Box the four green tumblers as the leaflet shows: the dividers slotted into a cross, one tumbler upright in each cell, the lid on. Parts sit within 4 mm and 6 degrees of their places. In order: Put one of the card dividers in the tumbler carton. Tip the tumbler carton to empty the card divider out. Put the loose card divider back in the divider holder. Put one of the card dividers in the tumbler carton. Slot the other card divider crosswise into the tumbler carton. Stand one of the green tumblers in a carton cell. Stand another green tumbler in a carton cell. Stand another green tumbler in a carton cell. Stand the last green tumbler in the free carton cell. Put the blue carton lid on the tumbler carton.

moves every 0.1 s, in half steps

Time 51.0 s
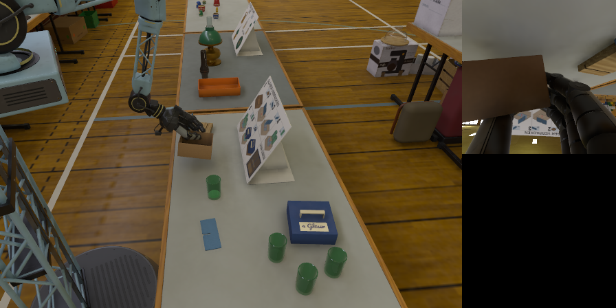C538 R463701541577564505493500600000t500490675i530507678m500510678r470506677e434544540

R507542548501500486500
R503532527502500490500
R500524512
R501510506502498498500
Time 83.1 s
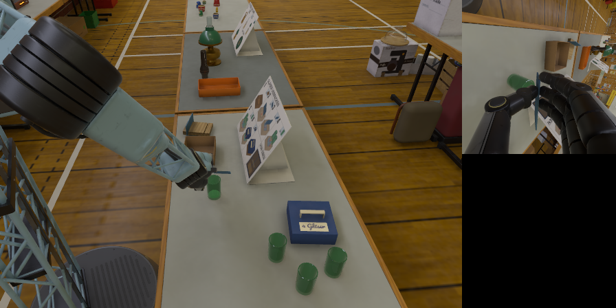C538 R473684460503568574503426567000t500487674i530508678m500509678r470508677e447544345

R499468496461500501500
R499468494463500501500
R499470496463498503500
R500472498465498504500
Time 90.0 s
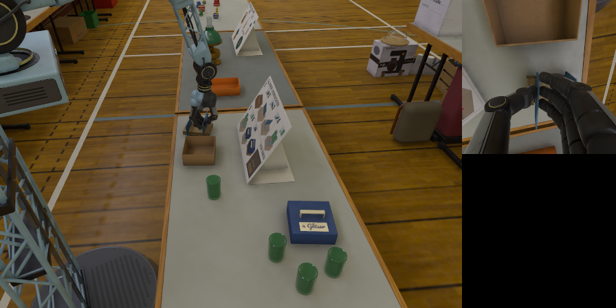C538 R467703569491599508401490513000t500487674i530508677m500508678r470508677e442528532

R500502498
R500504500
R498506500
R500506500
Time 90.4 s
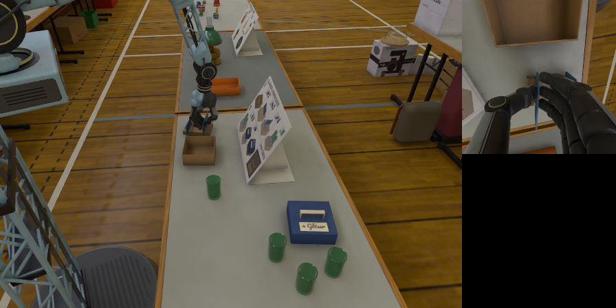C538 R467704569490599508401489514000t500487674i530508677m500508678r470508677e442528533

R500506500
R500506500i500494497m500492496r500493497
R500508500
R500508500
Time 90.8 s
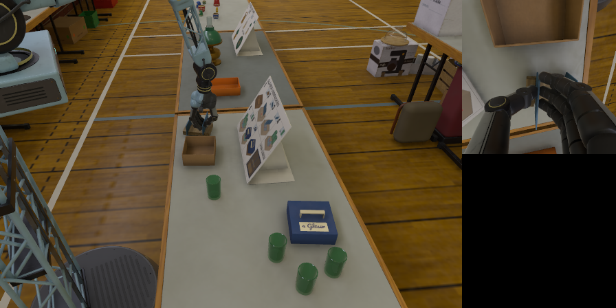C538 R467705569491599508401490513000t500487674i530508677m500508677r470508677e442529533

hold
hold
R500498498
R502488498
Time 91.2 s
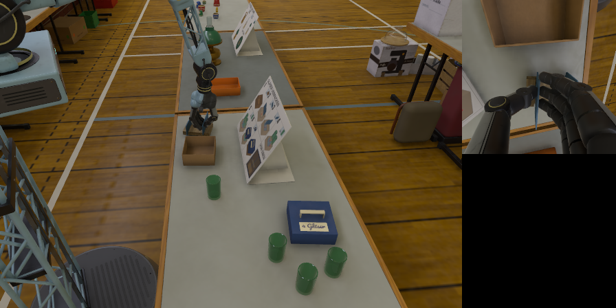C538 R467705569490599508401489513000t500487674i530508677m500508677r470508677e442529533

hold
hold
R498502500
R500504500
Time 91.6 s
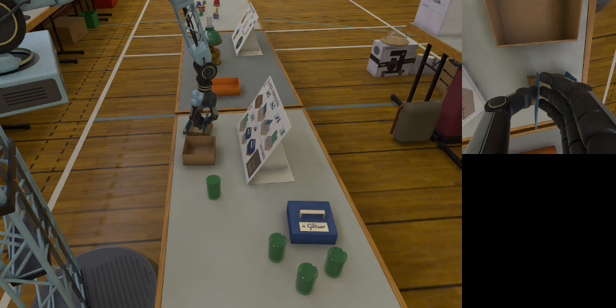C538 R467704569491599508401489513000t500487674i530508677m500508677r470508677e442528532

R500506500
R500506500
R500506500
R500506500
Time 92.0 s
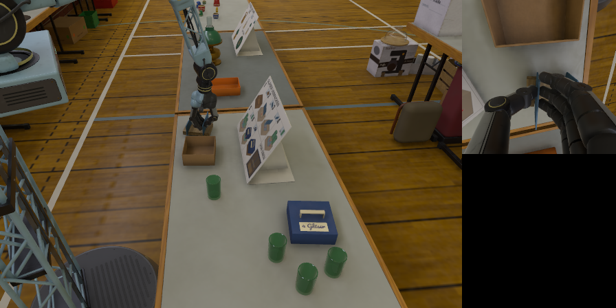C538 R467705569490599508401489514000t500487674i530508677m500508677r470508677e442529532

R500506500
R500504500
hold
R500502500
hold
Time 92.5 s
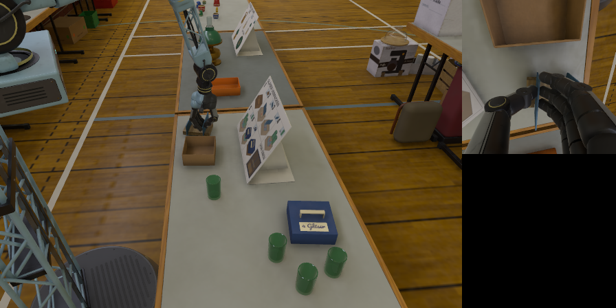C538 R467706569491599508401489513000t500487674i530508677m500508677r470508677e442530532

hold
R501502504493500503500
R501502506487500504500e451518542
R501502506487500502500
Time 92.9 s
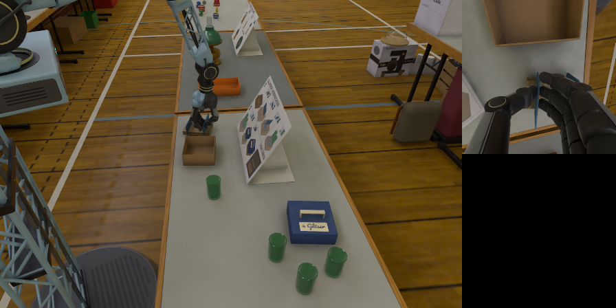C538 R467706570489599503402488514000t500487674i530508677m500508677r470508677e438532536

R499504504494500499500
hold
hold
hold
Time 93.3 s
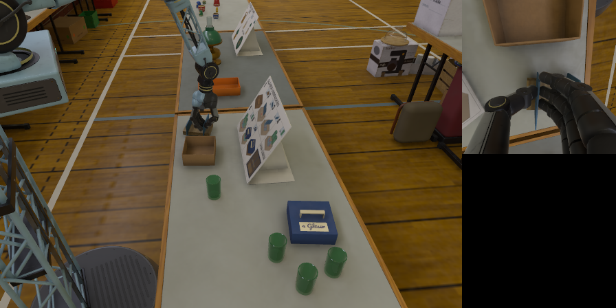C538 R467707570489599501402489514000t500487674i530508677m500508677r470508677e435533538

hold
hold
hold
R500506500
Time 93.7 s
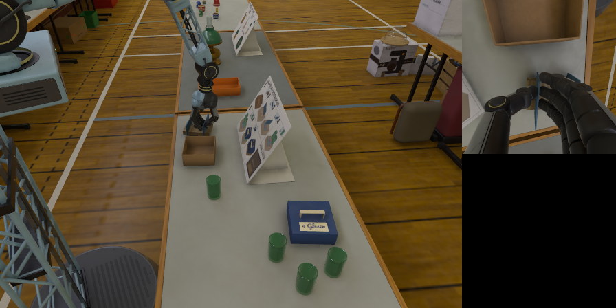C538 R467707570489599501402489514000t500487674i530508677m500508677r470508677e435533539

R500510500
R500508498
hold
hold
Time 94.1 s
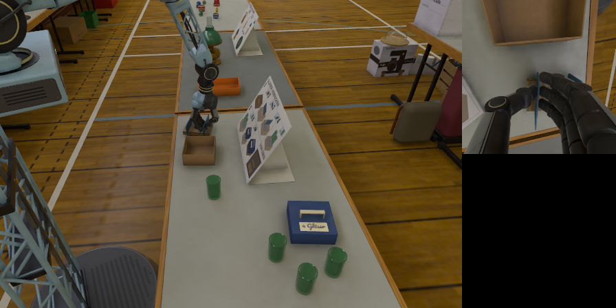C538 R467708570489599502402489514000t500487674i530508677m500508677r470508677e435534538

hold
Rt500506498i500495498m500494497r500494497
Rt500502499i500498499m500498499r500498499
Rt500499500i500501500m500501500r500501500
hold
Rt500499500i500501500m500501500r500501500
Rt500499500i500501500r500501500
Rt500497500i500503500m500503500r500503500
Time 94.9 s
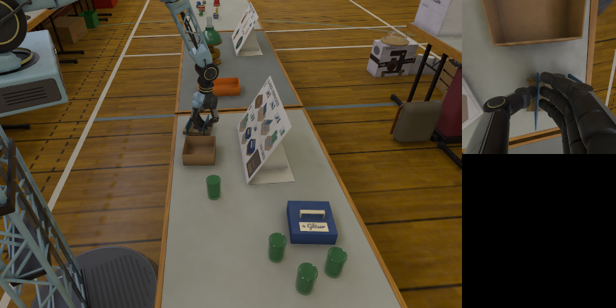C538 R467708570489599501402489514002t500485675i530510677m500510678r470510677e435534538

Rt500492500i500509500m500509500r500509500
Rt500491501i500509500m500509500r500510500
R500500500t500494501m500508500
Ri500504501r500504501
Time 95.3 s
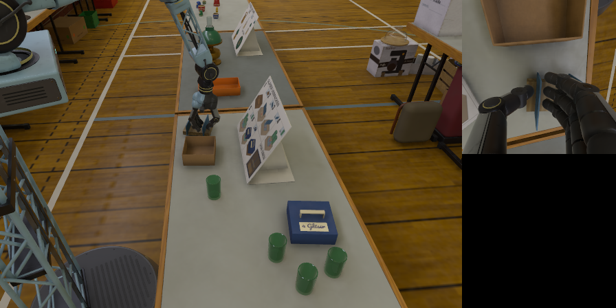C538 R467708570489599501402489514019t500477675i530519677m500519678r470519677e435534538

Rt500500501
hold
hold
hold
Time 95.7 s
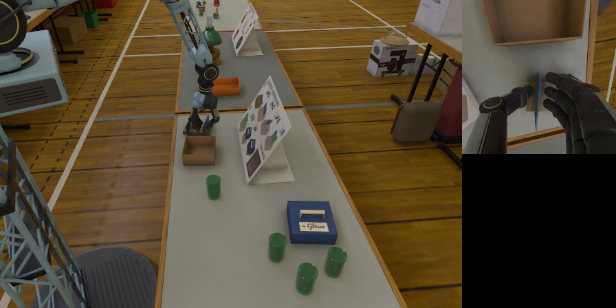C538 R467708570489599501402489514020t500478676i530520678m500520678r470520678e435535538

R500490500t500498500i500502500m500502501r500502500
R498474500t500497500i500504500m500503501r500503500
R498450502i500503500
R491434506t500498500m500502500
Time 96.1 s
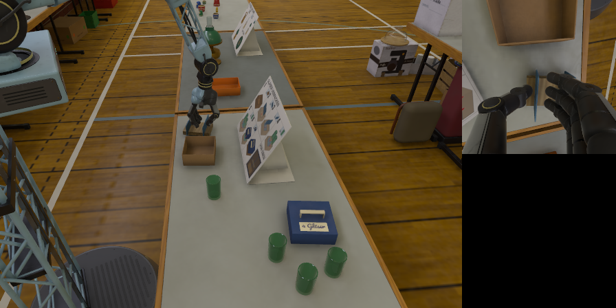C538 R467701570490599502402489514024t500475676i530523678m500523678r470523678e435529538

R470436521500502500500
R447450535
R435476545
R435498543e449500531
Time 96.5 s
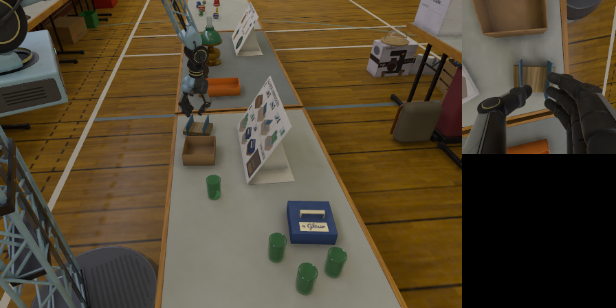C538 R456692578490599502402490515026t500475676i530523678m500524678r470523678e427519541

R447514535500502502500e458512527
R461518525
R477516516
R486510510
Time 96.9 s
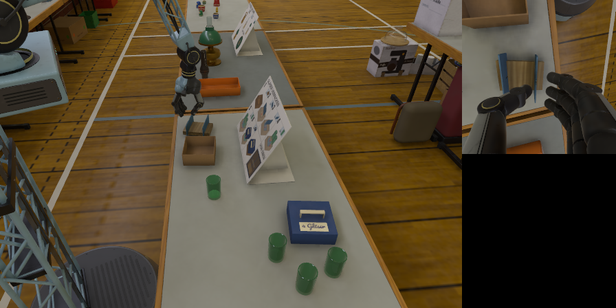C538 R448696583489599502402489516026t500475676i530523678m500524678r470523678e420522545

hold
R498502500
hold
R500500500
R500502500t500502500i500498500m500498500r500498500
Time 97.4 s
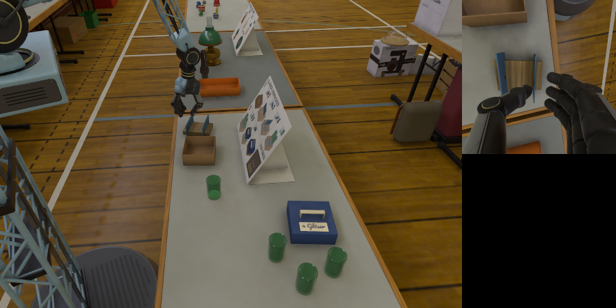C538 R448696583489599502402489516026t500475676i530523678m500524678r470523678e420523546

R502512498t500506500i500495500m500495500r500494500
R505526495i500495500m500495500
R505542495t500505500i500495500m500495500r500494500
R505552497t500506500i500495500m500494500r500494500
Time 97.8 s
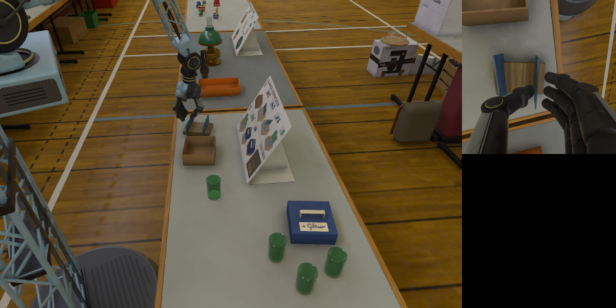C538 R448703582489599502402489516015t500480676i530518678m500518678r470517678e422528546

R502544498t500505500i500495500m500495500r500494500
R502526500t500505500i500495500m500494500r500494500
R500512500t500505500i500494500m500494500r500494500
Rt500505500i500494500m500494500r500494500
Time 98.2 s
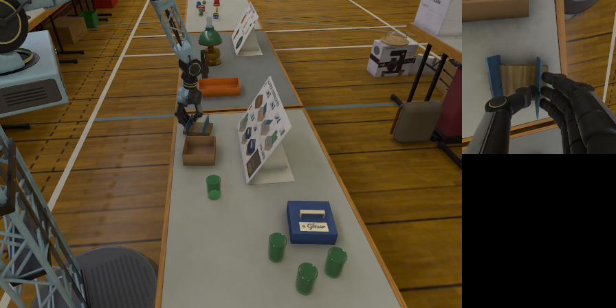C538 R449708582489599502402489516003t500486676i530512678m500512678r470510679e423534546

Rt500505500i500494500m500494500
Rt500502499i500499499m500499499r500498499
Rt500505497i500499498m500499498r500497498
Rt500507496i500498498m500498498r500496497
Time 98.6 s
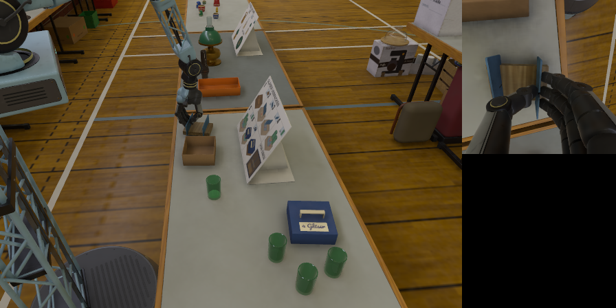C538 R449708582489599502402489516000t500487676i530510678m500510678r470509679e424534546

Rr500496498
Ri500497499m500497499r500495498
R500496500
R500486500
R500470498
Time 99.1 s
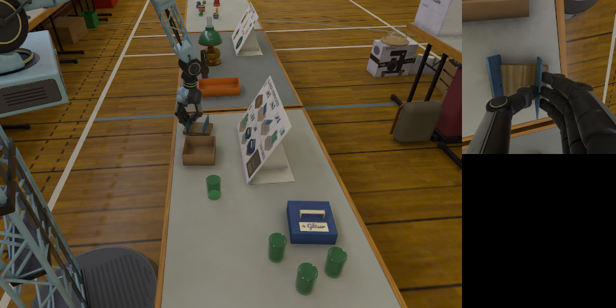C538 R449707582489599502402489516000t500487675i530510678m500510678r470509678e423533546

R501444492500498500500e491446494
R506426479502496500500e497426485
R515432452502492498500e525424466
R525454421502492500500e552436449
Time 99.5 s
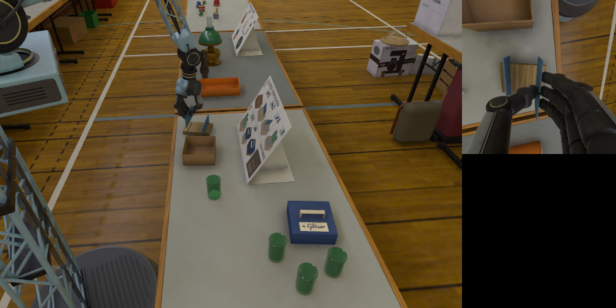C538 R450694577490599503401490513000t500487675i530510678m500510678r470509678e425519542

R533478402504492501500e570458440
R531492398504492501500
R530498396502492500500
R532498396502492502500
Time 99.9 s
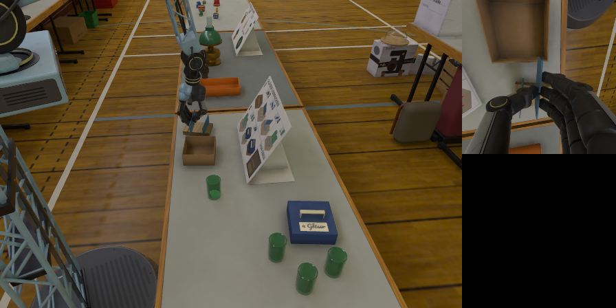C538 R457691556490599505401490507000t500487675i530510678m500510678r470509678e440512528

R531498400502492502500
R529498408502494502500e580490409
R524498425502496500500
R519498441502496500500
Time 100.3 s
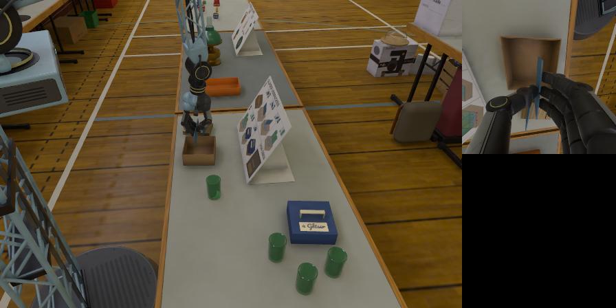C538 R463691537489599506401489502000t500487675i530510678m500510678r470509678e456509510

R511500461
R508500479500498500500e522500470
R502500488e514500478
R501500494e506500491
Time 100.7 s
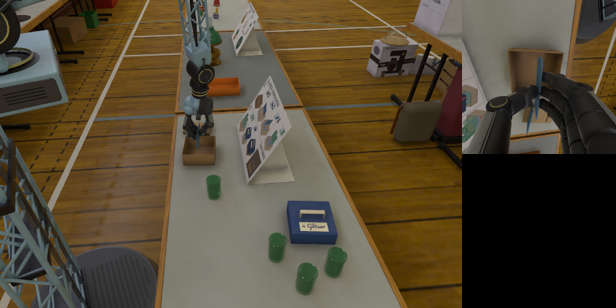C538 R464691531489599507401489500000t500487675i530510678m500510678r470509678e461509504

Re503500496
hold
hold
R500500498502500500500
